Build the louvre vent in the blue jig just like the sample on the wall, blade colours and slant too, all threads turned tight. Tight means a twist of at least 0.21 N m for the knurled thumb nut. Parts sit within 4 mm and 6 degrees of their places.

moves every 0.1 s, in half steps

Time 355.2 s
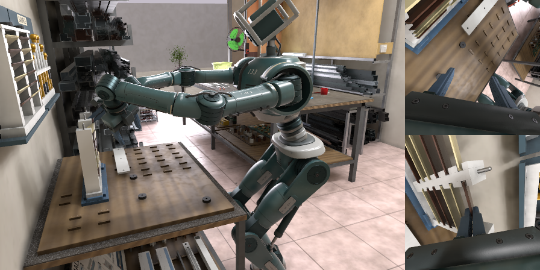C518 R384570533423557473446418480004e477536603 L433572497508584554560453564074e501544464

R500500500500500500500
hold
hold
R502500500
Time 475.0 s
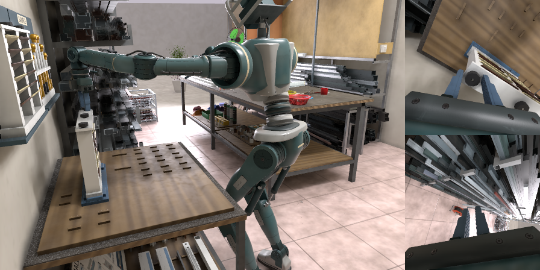C518 R470546684428558539449418527013e572510705 L376559548499600500572501430039e446517522

L500500498502428500500
L500500500500466500500
hold
L500500500500500500500
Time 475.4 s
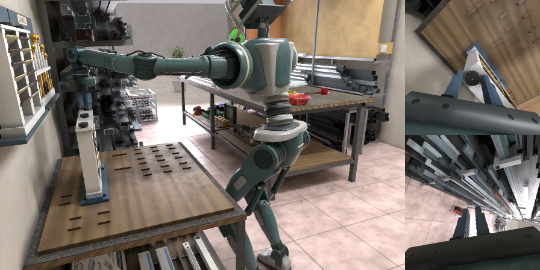C518 R470546684428558539449418527013e572510705 L376559548499600500586501449039e446517522

L500500500500500500476
hold
hold
hold
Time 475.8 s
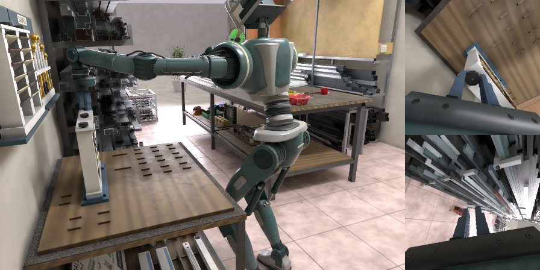C518 R470546684428558539449418527013e572510705 L376560548499600500586501449029e446517522

hold
hold
L500500500500542500500
L500500500500584500500e502494498
L500500500500608500500
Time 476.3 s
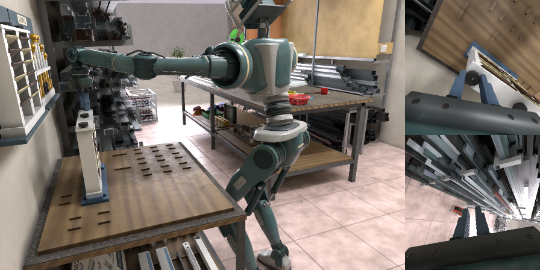C518 R470546684428558539449418527013e572510705 L376560548499600501561501421029e446517522

L500500500498614500500
L500500500498616500500
L500500500498618498500
L500500500498618498500
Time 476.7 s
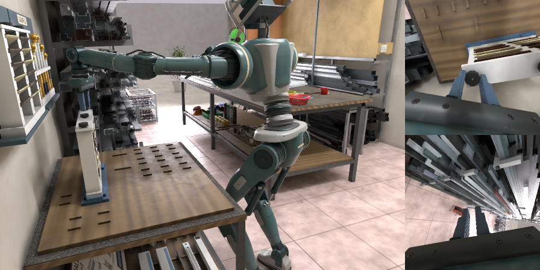C518 R470546684428558539449418527013e572510705 L376560548499600501482501402029e446517522

L500500500498616500500
L500500500498616500500
L500500500498616500500
L500500500498618500500
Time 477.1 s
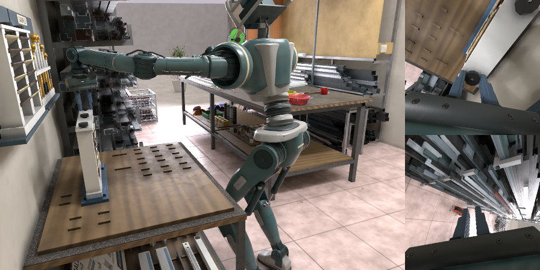C518 R470546684428558539449418527013e572510705 L376560548499600501416500446029e446517522

L500500500498618500500
L500500500498618500500
L500500500500618500500
L500500500500614500500
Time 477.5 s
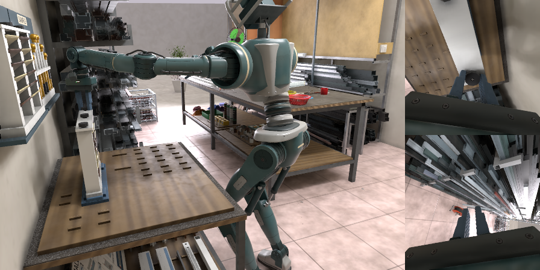C518 R470546684428558539449418528013e572510705 L376560548500600501404499527028e446517523

L500500500500602500500
L500500500498566500500
hold
hold
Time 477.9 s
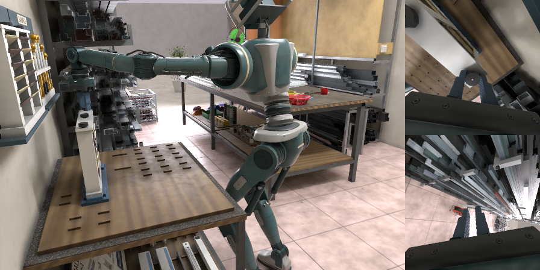C518 R470546684428558539449418527013e572510705 L376560548499600500420499560028e446517523

hold
L500500500500526500500
L500500500500544500500
L500500500500536500500
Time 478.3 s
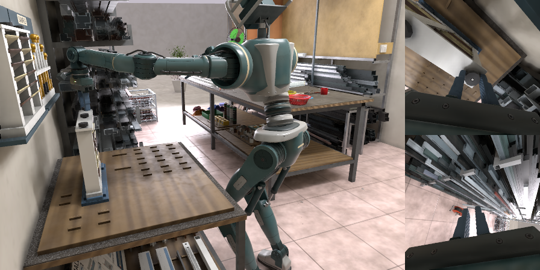C518 R470546684428558539449418527013e572510705 L376560548499600500432499573030e446517523

L500500500500516500500
hold
hold
L500500500500520500500
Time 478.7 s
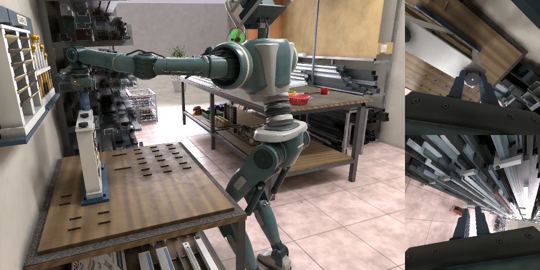C518 R470546684428558539449418527013e572510705 L376560548499600500435499576029e446517523

L500500500500540500500e502492498
L500500500500548500500
L500500500500548500500
L500500500500546500500
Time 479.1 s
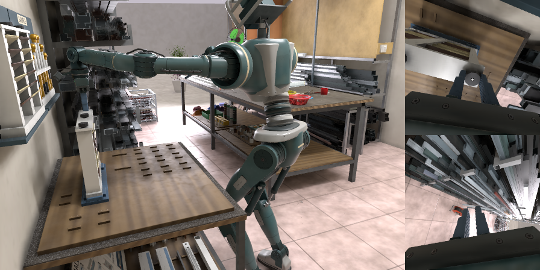C518 R470546684428558539449418527013e572510705 L376560548499600500463499593029e446516522

L500500500500546500500
L500500500500546500500
L500500500500544500518
L500498500500530500500
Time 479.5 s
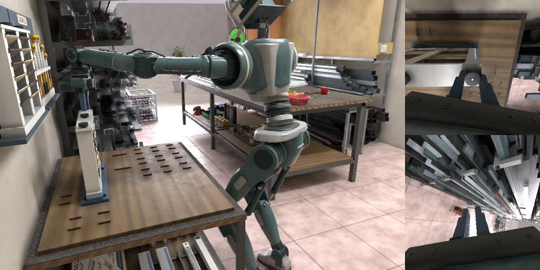C518 R470546684428558539449418527013e572510705 L376560548499600501492499600029e446516522

hold
hold
hold
hold
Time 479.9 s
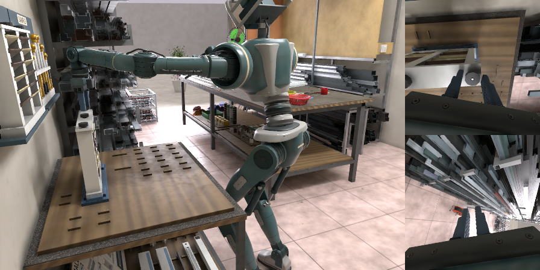C518 R470546684428558539449418527013e572510705 L376559548499600501495499600042e446516522

hold
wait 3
L500496500
L500482500
L506466501
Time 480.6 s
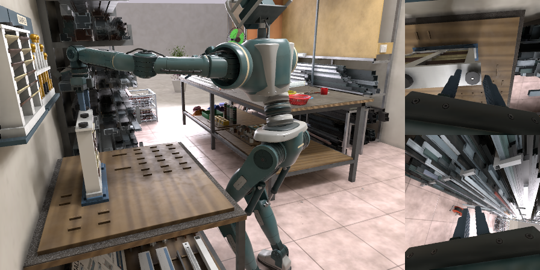C518 R470546684428558539449418527013e572510705 L376558548499600501495499600046e446515522

L535456507
L568456510
L597464512
L612472516
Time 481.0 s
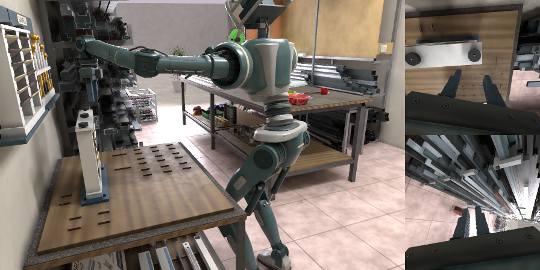C518 R470546684428558538449418527013e572510705 L388550550498600500495499600046e450514511

L616478519
L610478518
L585484512
L558490508
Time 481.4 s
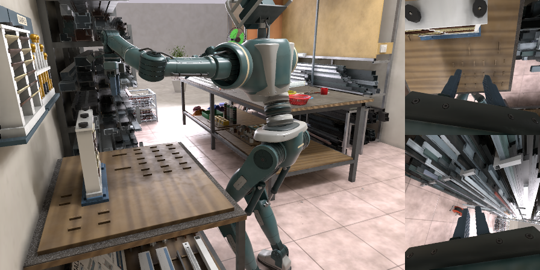C518 R470546684428558538449418527013e572510705 L409545553498600500495500600046e456516500

L529496506
hold
hold
hold
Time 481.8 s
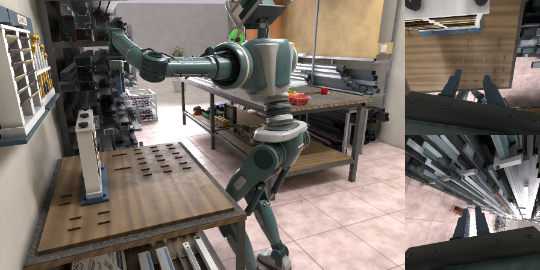C518 R470546684428558539449418527013e572510705 L413545554499600500495499600046e457516499

hold
hold
hold
hold
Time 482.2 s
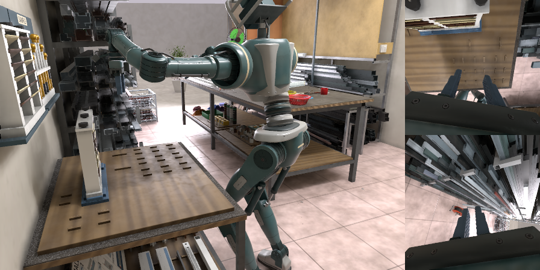C518 R470546684428558539449418527013e572510705 L413545554499600500495499600046e457516499

hold
hold
hold
hold
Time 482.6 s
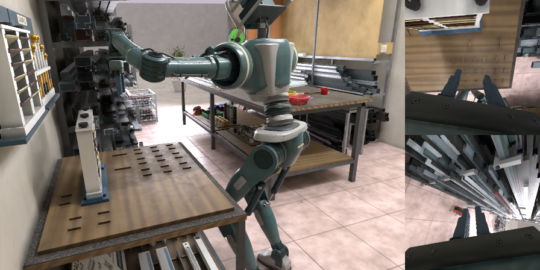C518 R470546684428558539449418527013e572510705 L413545554499600500495500600046e457516499

done
